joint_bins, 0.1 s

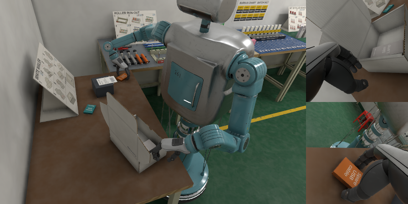R joints -48 58 41 86 98 -98 -137, 130 -550 16, 0 0 -100, -32 95 0, 68, tips 15 6 124, 21 88 125, 4 89 125. L joints 9 14 6 128 49 -90 -31, 418 189 113, 14 -15 -98, -66 72 -21, 29, tips 15 -25 124, 21 -69 125, 4 -69 125. Torso joints 313. Base. Camera 789 501 766, -53 -58 -62, -77 64 7

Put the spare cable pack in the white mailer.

128 128 128 128 128 128 128 157 128 132 128 128 124 128 128 125 128 128 128 128 128 128 128 128 78 128 128 128 128 128 128 128 128 128 128 128 128 128
